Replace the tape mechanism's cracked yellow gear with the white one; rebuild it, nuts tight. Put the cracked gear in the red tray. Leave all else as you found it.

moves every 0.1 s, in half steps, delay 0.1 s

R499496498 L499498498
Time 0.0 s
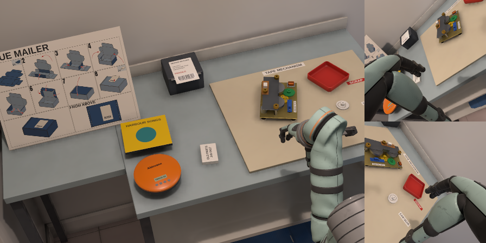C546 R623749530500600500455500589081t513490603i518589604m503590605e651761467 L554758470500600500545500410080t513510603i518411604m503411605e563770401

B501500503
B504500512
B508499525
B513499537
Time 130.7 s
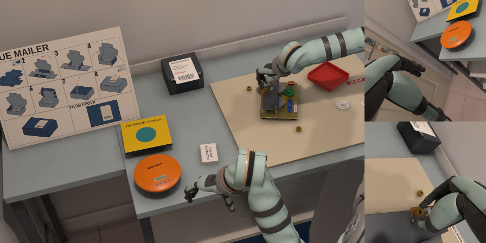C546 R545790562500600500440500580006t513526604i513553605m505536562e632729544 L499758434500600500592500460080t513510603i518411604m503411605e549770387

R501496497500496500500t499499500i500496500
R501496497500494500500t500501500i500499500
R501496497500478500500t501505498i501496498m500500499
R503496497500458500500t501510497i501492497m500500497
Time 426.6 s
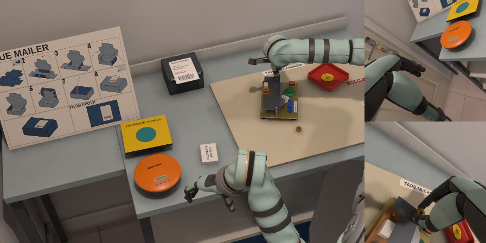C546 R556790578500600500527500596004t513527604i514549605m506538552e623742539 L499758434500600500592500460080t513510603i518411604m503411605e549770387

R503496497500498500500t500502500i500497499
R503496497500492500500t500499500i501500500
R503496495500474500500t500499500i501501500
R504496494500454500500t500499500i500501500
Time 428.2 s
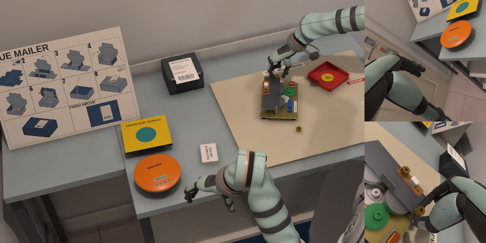C546 R557790577502600500400502496010t513524604i514555605m506538552e638719546 L499759434500600500592500460080t513510603i518411604m503411605e549770387

R499496496499398503500i500501500
R498496494500408500500
R498496494501424497500i499500500m500500503
R499494496501444497500m500500505
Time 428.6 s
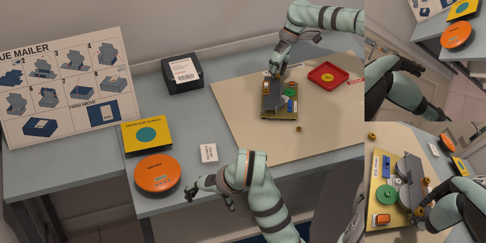C546 R557790577499600499429499430011t513523604i514556605m506537556e621728547 L499758434500600500592500460080t513510603i518411604m503411605e549770387

R501494497501462497500t500499500
R503496497502480499500m500499503
Rm500500502
hold
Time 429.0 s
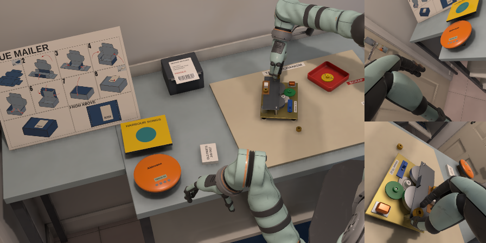C546 R556790577499600500454499411011t513523604i513556605m506537561e611728547 L499758434500600500592500460080t513510603i518411604m503411605e549770387

hold
Rt500501500i500499500
Rt500505500i500495500
R501496497500502500500
R501496497500504500500i501495500
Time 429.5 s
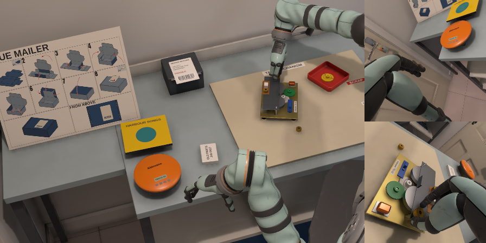C546 R556790577500600500454500411010t513523604i513555605m506537562e611728547 L499758434500600500592500460080t513510603i518411604m503411605e549770387

R501496497500506500500t500499500i501495500
R501496497500510500500i501495500
R501496497502528499500t500503499i500497499
R502496499502548499500t501508498i501493497m500500498
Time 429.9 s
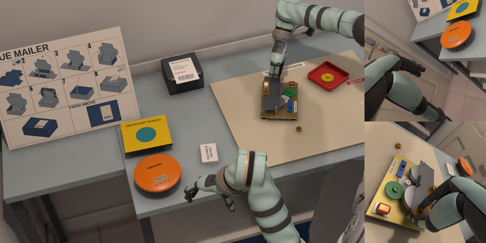C546 R556790577500600500449500414006t513525604i513551606m506537562e612728547 L499758434500600500592500460080t513510603i518411604m503411605e549770387

R504496501500572500500t501512497i501490496m500500497
R504496501500592500500e590478497
R506496500501600502500m500500497
R506496498501600502500t501508498
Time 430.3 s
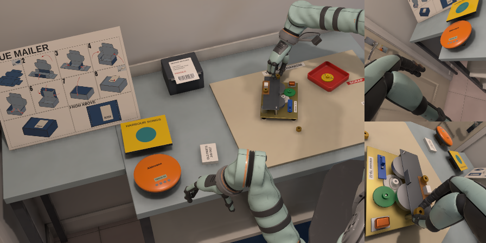C546 R556790577501600500413501450003t513528604i513550605m506537560e628726547 L499758434500600500592500460080t513510603i518411604m503411605e549770387

R504496499503590501500m500500497
R503496497503578501500i502489496
R503498495501570502500e507452508
R502498493499570503500m500500498e513502496
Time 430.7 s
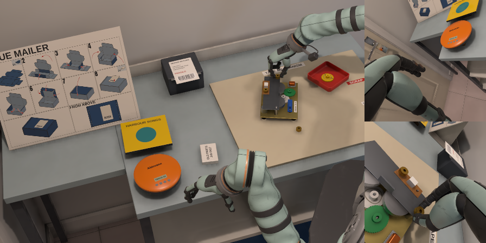C546 R557790577501600501401501515003t513528604i513551606m506537557e639714547 L499758434500600500592500460080t513510603i518411604m503411605e549770387

R503496495499572503500e523554480
R503496497500578500500
R503496497502590499500t503507498m500500498
R501496497504600499500
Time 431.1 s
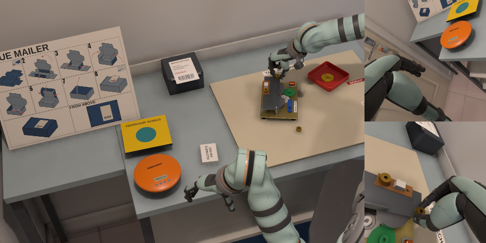C546 R557790577501600498424502565003t511529604i513552605m506537555e642720545 L499758435500600500592500460080t513510603i518411604m503411605e549770387

R500496500504602499500
R500496500504598499500
R501496497502584499500
R501496497502566499500
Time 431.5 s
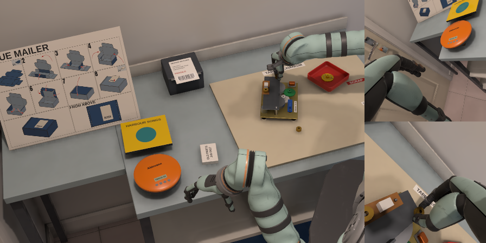C546 R557790577500600499487501599003t512528604i513551605m506537553e633736540 L499758434500600500592500460080t513510603i518411604m503411605e549770387

R501496497502546499500
R501496497502528499500
R501496497502512499500
R501496497502504499500
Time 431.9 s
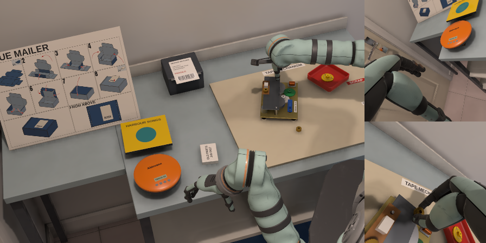C546 R556790577500600500524500597003t512528604i514550605m506537553e624744537 L499758434500600500592500460080t513510603i518411604m503411605e549770387

hold
hold
R501494497500496500500t502505499i501494498
R501494497500490500500t500501500i500499500
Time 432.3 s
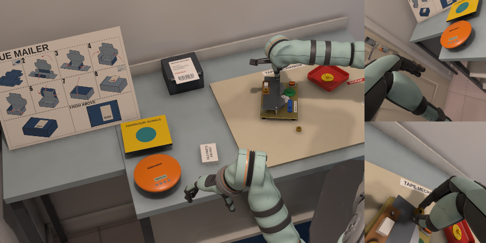C546 R556790577500600500526500597003t512528604i514550605m506537553e624744537 L499758434500600500592500460080t513510603i518411604m503411605e549770387

R501496497500474500500t500499500i500501500
R501496496500452500500t500499500i500502500
R503496495500426500500t500498500i500502500
R503496497500408500500t500497500i500502500
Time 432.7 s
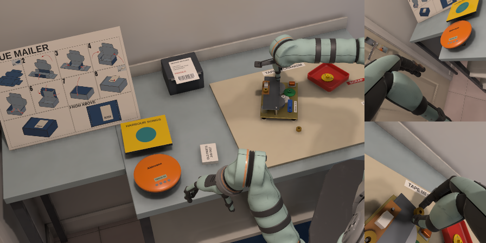C546 R556790577500600500505500600006t512526604i513552605m506537553e629740539 L499758434500600500592500460080t513510603i518411604m503411605e549770387

R503496497498400501500i500502500
R503496495498398501500
R501496496498400501500
R501496496498402501500e498416526
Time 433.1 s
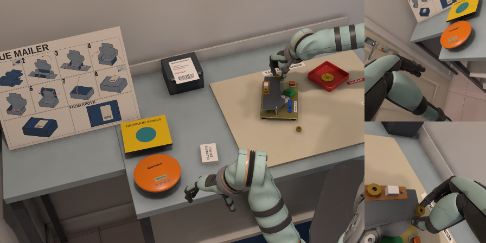C546 R557790577501600500437501578010t512523604i513555605m506537553e641725543 L499758434500600500592500460080t513510603i518411604m503411605e549770387

R502494499499412503500
R502492506501424502500i500498499e486486509
R500494506500426500500i500499500e489546493
R500496500498414501500m500500502
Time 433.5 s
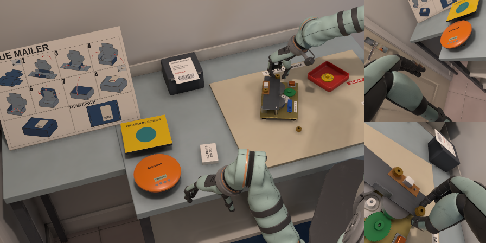C546 R557790577502600501402501522010t512523604i513555605m506537553e640714547 L499758434500600500592500460080t513510603i518411604m503411605e549770387

R501494496499402503500
R499496496499398503500m500500502
R497496497498400501500
R498496494499412498500m500500501
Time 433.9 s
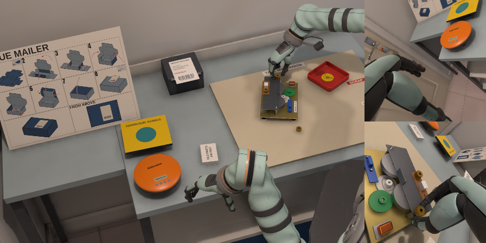C546 R557790578500600500411500454010t512523604i513555606m506537555e630727546 L499758434500600500592500460080t513510603i518411604m503411605e549770387

R498494494501430497500i499501500m500499503
R501494496502450499500t500499500m500498503
R503496497502470499500i500501500m500498503
R503496497501486497500m499500502
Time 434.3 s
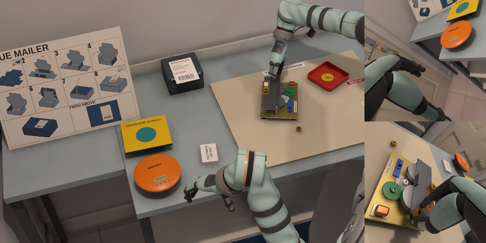C546 R556790577499600499448499415010t512523604i513556606m506536558e613728547 L499758434500600500592500460080t513510603i518411604m503411605e549770387

Rm499500502
hold
Rm500500502
Rt501503500i500496500m500502502
Rt501505500i500494500m500502502
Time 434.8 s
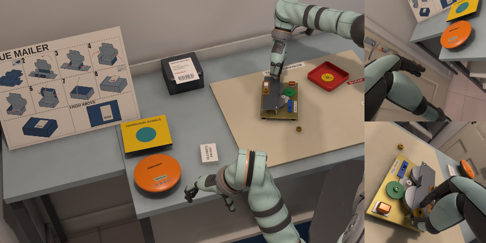C546 R556790577500600500454500411011t512522604i513556606m505535560e610728547 L499758434500600500592500460080t513510603i518411604m503411605e549770387

hold
R501496497500502500500t500504500i500494500
R501496497500504500500t500500499i500496500
R501496497500506500500t500504499i500495498
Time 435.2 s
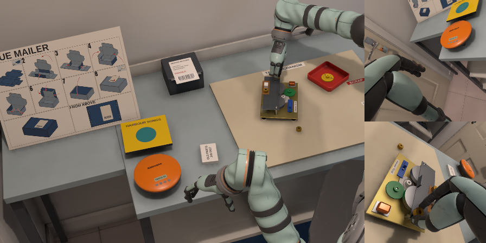C546 R556790577500600500453500412006t513525605i513551606m505537562e611728547 L499758434500600500592500460080t513510603i518411604m503411605e549770387

R503498497502512499500t501508497i502491496m500500497
R504498499502528499500t501512497i502489496
R502496499500550500500
R504496501501576502500t502510497m500500497
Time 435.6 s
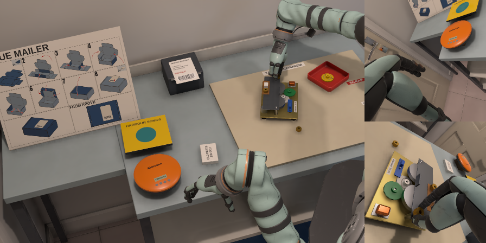C546 R556790577501600500443501418005t512526604i513550605m505537560e615728547 L499758434500600500592500460080t513510603i518411604m503411605e549770387

R506496498501594502500
R506496498501602502500m500500497
R504496499501600502500t502507498e573456497
R503496497501590502500
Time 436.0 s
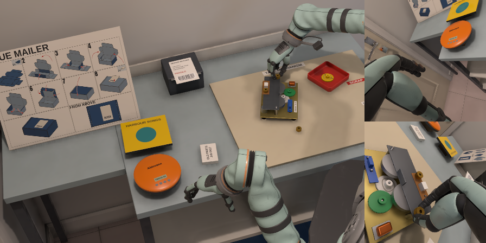C546 R557790577501600500405501470003t512528603i513551606m505537557e634725545 L499758434500600500592500460080t513510603i518411604m503411605e549770387

R503498497500580500500m500500498
R503498495500576500500e512466504
R501498491501576502500e521526487
R502498493501578502500m500500498e519568475
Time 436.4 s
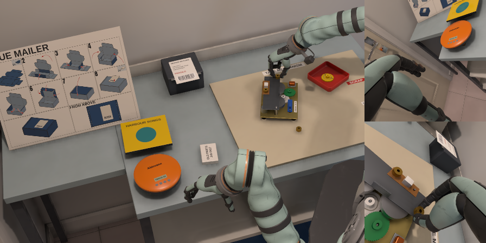C546 R557790577502600500405502532003t512528604i513551606m505537555e640715547 L499758434500600500592500460080t513510603i518411604m503411605e549770387

R504496499503588501500
R502496499503598501500
R501496497502602499500
R501496497502602499500t502507498i502487495m500501499
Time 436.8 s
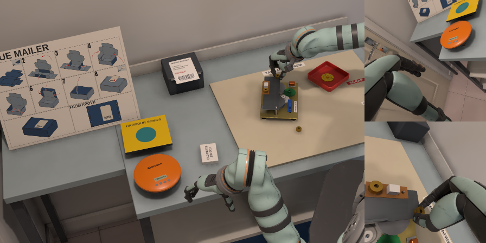C546 R557790577500600499445501583003t513528604i513551606m505537553e641730542 L499758434500600500592500460080t513510603i518411604m503411605e549770387

R501496497502592499500
R501496497502576499500
R501496497501556497500i501489496
R501496497501538497500
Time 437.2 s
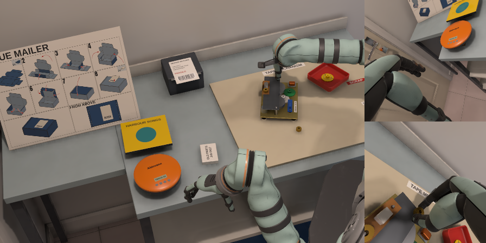C546 R557790578499600499509501600004t513527604i514549605m505538553e628744537 L499758434500600500592500460080t513510603i518411604m503411605e549770387

R501496497502520499500
hold
hold
R501496496500498500500t501508498i501492497
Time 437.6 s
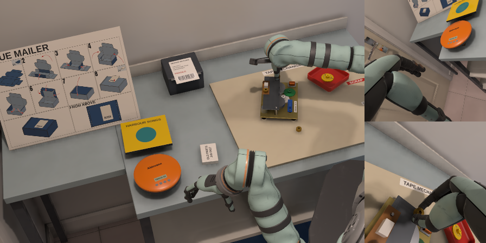C546 R557790578500600500527500596004t513527604i513549605m505538553e623747535 L499758434500600500592500460080t513510603i518411604m503411605e549770387

R501496496500492500500t500503499i500497499
R501496496500472500500t500499500i500501500
R501496496500450500500
R503494495500426500500t500498500i500501500
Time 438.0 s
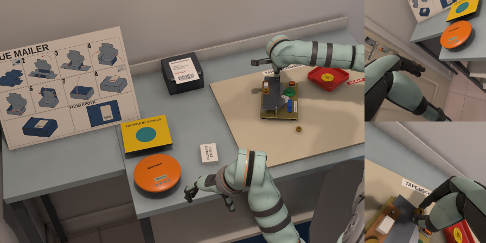C546 R556790578500600500517500599005t513526604i513551605m505538553e626746536 L499758434500600500592500460080t513510603i518411604m503411605e549770387

R503496495500408500500t500497500i500501500
R503496497500400500500t500496500i500501499
R503496497498398501500t500498500
R501496496496396501500
